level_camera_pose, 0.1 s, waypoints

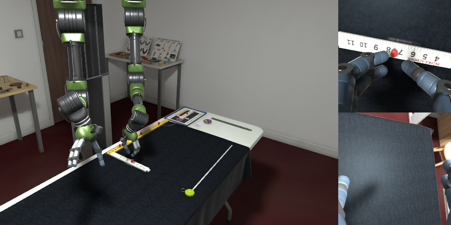R -286 594 867, 15 79 -60, -51 -46 -73, 126, tips 0 -75 146, 12 74 147, -12 74 147. L -186 821 1314, 4 100 -2, -87 5 50, 18, tips 0 18 145, 12 -17 147, -12 -17 147. Base. Camera 903, 1 40 92, 100 -3 0
R429648467515579440449454427126t500500500i500500500m500500500 L454705579504600498413505550018t500500500i500500500m500500500 B500500500

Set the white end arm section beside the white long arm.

R428648467515579440449454427126 L461705576504600497413505550019
